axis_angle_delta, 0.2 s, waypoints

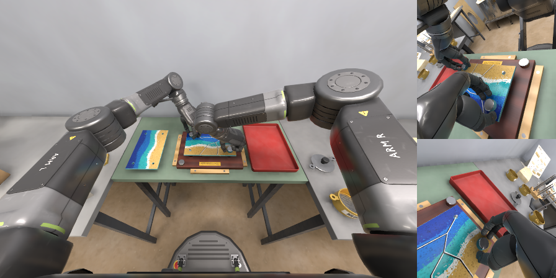R 448 -91 67, 0 0 -100, 26 -97 0, 32, tips 15 23 125, 24 70 125, 6 70 126, -10 40 66, -22 39 59. L 534 78 68, 0 0 -100, 67 74 0, 31, tips 15 -24 124, 24 -70 125, 6 -70 125, -10 -40 66, -21 -39 59. Base. Head 0 46. Camera 91 1 527, 66 0 -75, 0 -100 0

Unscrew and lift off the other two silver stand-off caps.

right position: 0.0 0.0 0.0; rotation: 0.30 0.57 0.77 0.1; gripper: 2.1; thumb: 0.0 0.5 0.0; index: 0.0 -0.4 0.0; middle: 0.0 -0.5 0.0; ring: 0.0 0.0 0.0; little: 0.0 0.0 0.0
left position: 0.0 0.0 0.0; rotation: 0.85 -0.19 0.49 0.2; gripper: 2.2; thumb: 0.0 -0.4 0.0; index: 0.0 0.4 0.0; middle: 0.0 0.4 0.0; ring: 0.0 0.0 0.0; little: 0.0 0.0 0.0
base: 0.0 0.0 0.0
